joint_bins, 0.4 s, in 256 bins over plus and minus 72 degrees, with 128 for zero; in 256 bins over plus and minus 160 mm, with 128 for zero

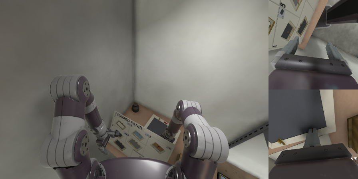R joints 10 32 66 82 -44 0 -102, 328 -236 35, 0 0 -100, -70 -71 0, 2. L joints 5 20 23 140 66 9 5, 246 173 200, -10 -16 -98, -97 24 6, 94. Torso joints 928. Base. Camera 22 4 907, 73 2 -69, 3 -100 0

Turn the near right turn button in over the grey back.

128 126 125 133 121 128 122 44 128 127 129 128 129 128 127 255 128 128 128 128
